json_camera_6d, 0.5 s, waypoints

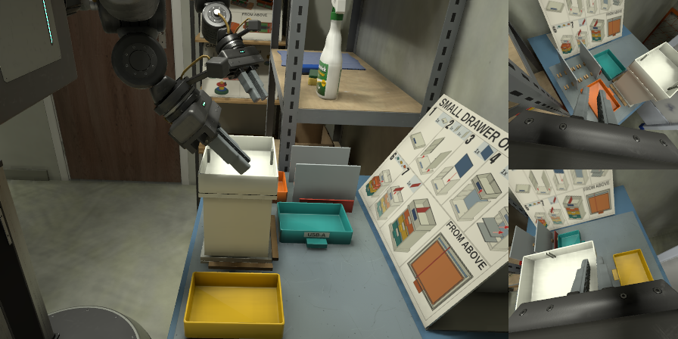R -21 -12 589, 67 66 34, 0 46 -89, 13. L 12 -175 876, 50 86 -11, -69 31 -66, 16. Base. Camera 1332, 4 -89 -46
{"right": {"position": [-0.021, -0.012, 0.589], "rotation": [0.743, -0.593, -0.311, -0.002, 0.463, -0.886], "gripper": 0.013}, "left": {"position": [0.012, -0.175, 0.876], "rotation": [0.527, -0.405, -0.747, -0.688, 0.312, -0.655], "gripper": 0.016}, "base": [0.000, 0.000, 0.000]}

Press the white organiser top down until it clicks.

{"right": {"position": [-0.022, -0.039, 0.642], "rotation": [0.836, -0.485, -0.256, -0.002, 0.463, -0.886], "gripper": 0.000}, "left": {"position": [0.012, -0.175, 0.877], "rotation": [0.527, -0.405, -0.747, -0.688, 0.312, -0.655], "gripper": 0.016}, "base": [0.000, 0.000, 0.000]}
